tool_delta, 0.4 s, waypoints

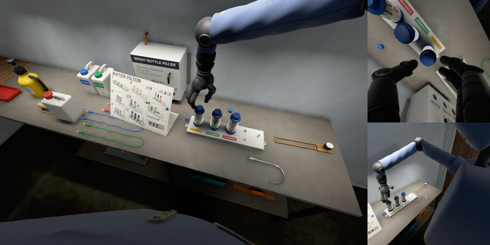R 86 603 592, 0 100 0, -88 0 -47, 52, tips 0 -38 177, 15 36 178, -15 36 178. Base. Camera 830, 0 80 61, 100 0 0

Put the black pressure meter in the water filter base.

R497496541500500500501t500499500i500500500m500500500 B500500500
